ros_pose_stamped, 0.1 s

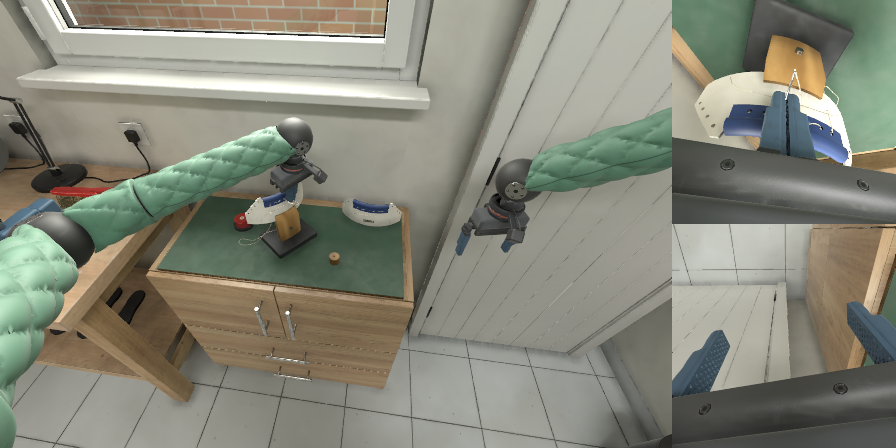R 589 -420 166, 0 0 -100, 0 100 0, 110. L 804 65 190, 16 15 -98, -69 72 0, 0. Base. Camera 146 -11 725, 71 -6 -70, -9 -100 0
right_pose: {position: {x: 0.5887, y: -0.4197, z: 0.1655}, orientation: {x: 0.000, y: -1.000, z: -0.002, w: 0.001}}
right_gripper: {position: 0.1100}
left_pose: {position: {x: 0.8043, y: 0.0648, z: 0.1897}, orientation: {x: -0.369, y: 0.923, z: 0.041, w: 0.102}}
left_gripper: {position: 0.0005}
base: {forward: 0.0000, left: 0.0000, turn_left: 0.000}

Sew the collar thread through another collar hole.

right_pose: {position: {x: 0.5887, y: -0.4197, z: 0.1656}, orientation: {x: 0.000, y: -1.000, z: -0.002, w: 0.001}}
left_pose: {position: {x: 0.8042, y: 0.0643, z: 0.1901}, orientation: {x: -0.368, y: 0.923, z: 0.041, w: 0.102}}
left_gripper: {position: 0.0135}
